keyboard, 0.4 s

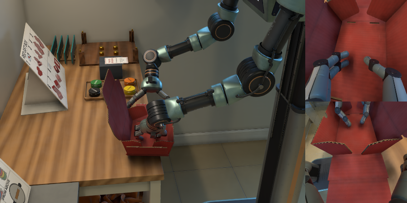R -6 805 1318, -2 67 -74, -100 0 3, 126, tips 0 -102 126, 12 103 129, -12 102 129. L -15 811 1154, -15 79 60, 99 13 7, 34, tips 0 26 145, 12 -25 147, -12 -24 147. Base. Camera 834, 0 50 87, 100 0 0

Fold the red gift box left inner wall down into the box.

R> s18 q1 L> f4 x1
